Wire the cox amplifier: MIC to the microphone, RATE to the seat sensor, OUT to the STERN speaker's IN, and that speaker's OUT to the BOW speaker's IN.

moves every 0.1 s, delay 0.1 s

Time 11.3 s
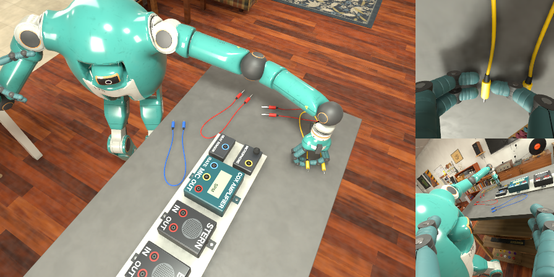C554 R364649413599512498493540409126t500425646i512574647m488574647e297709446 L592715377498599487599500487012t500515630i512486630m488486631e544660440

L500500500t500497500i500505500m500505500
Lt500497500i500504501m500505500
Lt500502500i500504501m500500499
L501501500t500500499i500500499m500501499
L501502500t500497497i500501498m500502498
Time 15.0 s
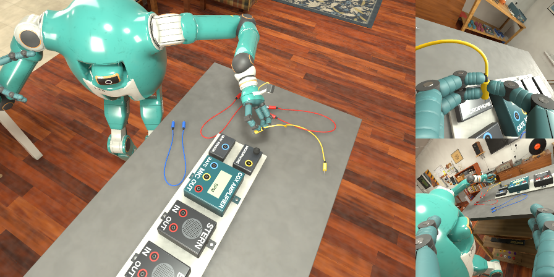C554 R364648413599512498493540409126t500425646i512574647m488574647e297708446 L544679385517540410421451463003t500511629i512492630m488490631e541662513

L483500495492528479500e503453503
L485501493489526481500
L489506487486526481500e511458473
L492510482483526482500e514479463
L499516478484521485500e515502457
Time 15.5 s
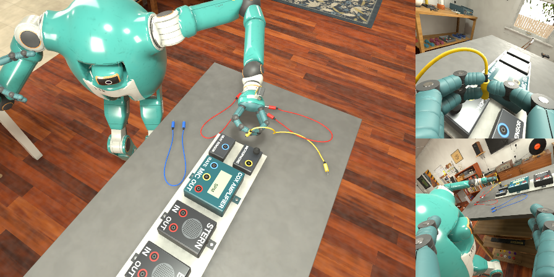C554 R364648413599512498493540409126t500425646i512574647m488574647e297709446 L535681380481521404403485517003t500511629i512492630m488490631e545641504

L508517475486514490500e513514458
L511512479491508494500e509513466
L510509485
L505504492
hold
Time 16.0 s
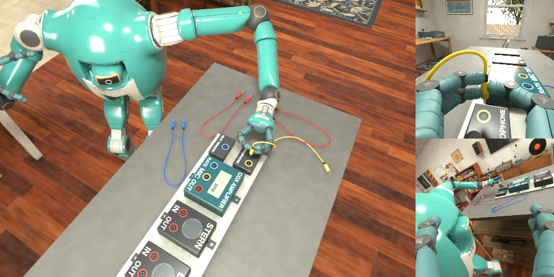C554 R364649413599512498493540409126t500425646i512574647m488574647e297708447 L539687370465508407407502536003t500511629i512492630m488490631e549646488

hold
hold
hold
hold
L499504500501500499500
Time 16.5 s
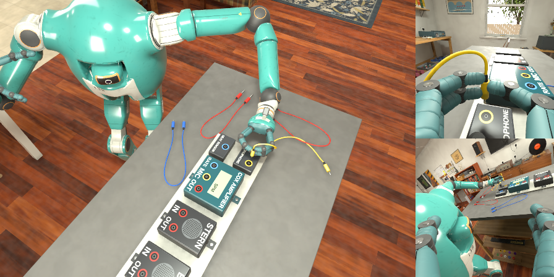C554 R364649413599512498493540409126t500425646i512574647m488574647e297708447 L539688370465508407406502535003t500511629i512492630m488490631e549646489

L498509500502500499500
L498513500502500499500
L498514500502500499500
L498512500501500499500
L499509500
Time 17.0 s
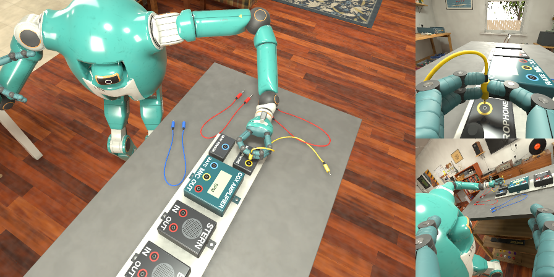C554 R364649413599512498493540409126t500425646i512574647m488574647e297708447 L538694370465512407407503536003t500511629i512492630m488490631e550648487

L500505500
hold
hold
hold
L501501500
L501502500
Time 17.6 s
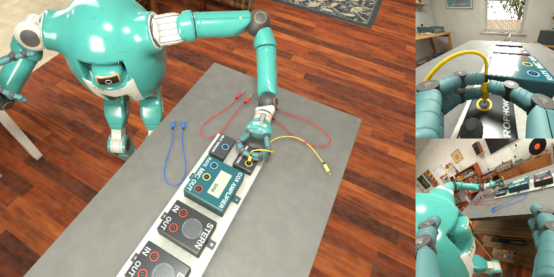C554 R364649413599512498493540409126t500425646i512574647m488574647e297708447 L538695370465512407407503535003t500511629i512492630m488490631e550649487

L500503499
L499504499
L500505499
L500505500
L500506501
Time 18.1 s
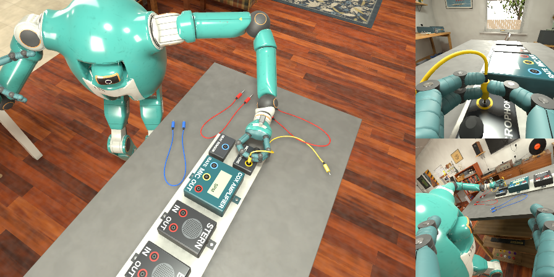C554 R364649413599512498493540409126t500425646i512574647m488574647e297708447 L538697369465511407407503536003t500511630i512492630m488490631e550650486

L501506501
L501507501
L501507501
L501508501
L501509501
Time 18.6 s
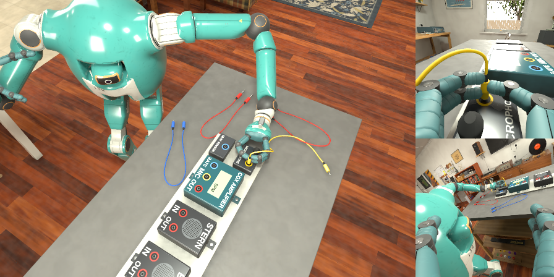C554 R364649413599512498493540409126t500425646i512574647m488574647e297708447 L538699369465511407407503536003t500511630i512492630m488490631e550651486

L501510501
L501510501
L501512501
L501514501
L501516501
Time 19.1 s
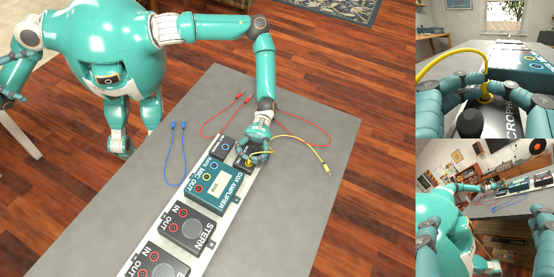C554 R364649413599512498493540409126t500425646i512574647m488574647e297708447 L538700369465510407407503536003t500511629i512492630m488490631e550653485

L501518501
L501502498500500500500
hold
hold
hold
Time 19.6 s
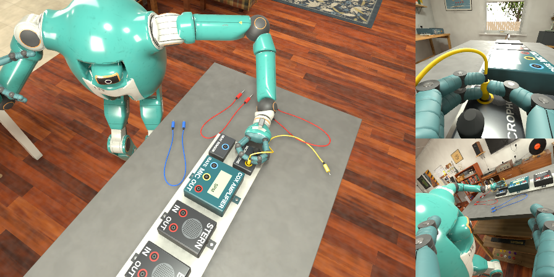C554 R364649413599512498493540409126t500425646i512574647m488574647e297709447 L538700369464509407407503536003t500511629i512492630m488490631e550653485

hold
hold
L500499498
L500497498
L500496498
hold
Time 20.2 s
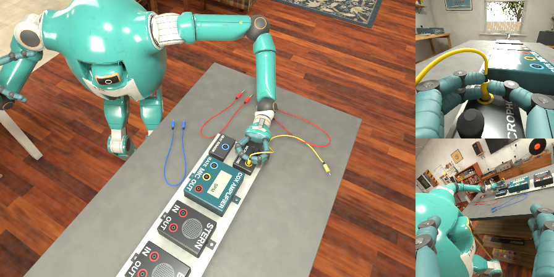C554 R364649413599512498493540409126t500425646i512574647m488574647e297708446 L538700369465510407407503536003t500511629i512492630m488490631e550653485

hold
L500498499t500479483i500517488m500519487
L499500499t500490492i500507495m500509494
Lt500504500i500494500m500496499
L500500500t500509502i500489501m500491500
L500498501t500510502i500489501m500490501
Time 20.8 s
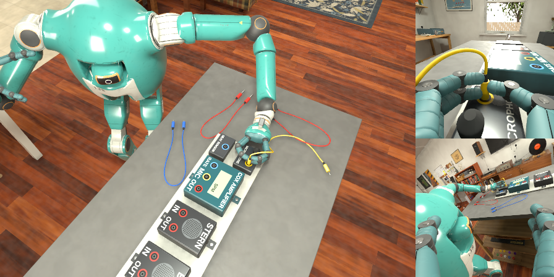C554 R364649413599512498493540409126t500425646i512574647m488574647e297708447 L538700369465509407407504536006t500513629i512490630m488489630e550653485

L501496503t500507501m500492501
L502492506t500502499i500497500m500497500
L504486509
L505474514500498500500i500501500m500501500
L506462518499495500500t500499500
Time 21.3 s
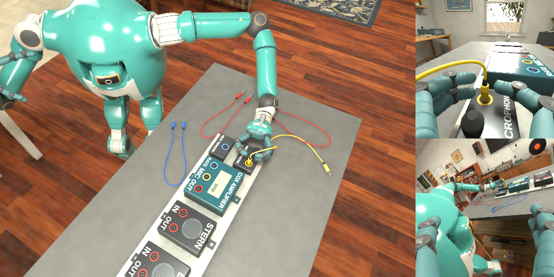C554 R364649413599512498493540409126t500425646i512574647m488574647e297708447 L539694372465509407407503536023t500520630i512481631m488480631e549647490

L506452519498488501500
L505446516496482501500
L502448511495481501500
L500455507496483501500
L499462504497486501500
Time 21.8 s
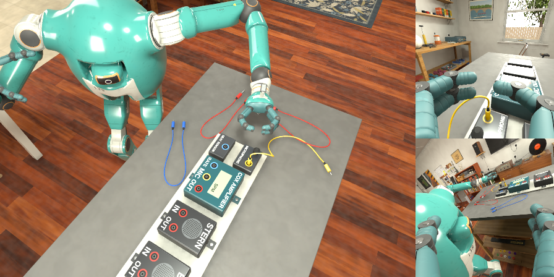C554 R364649413599512498493540409126t500425646i512574647m488574647e297708447 L542668380491504400400504509021t500520630i512482631m488481631e541658513

L500468502498489500500e491547498
L500475501499492500500
L500481501499495501500
R500500500 L500490500
hold
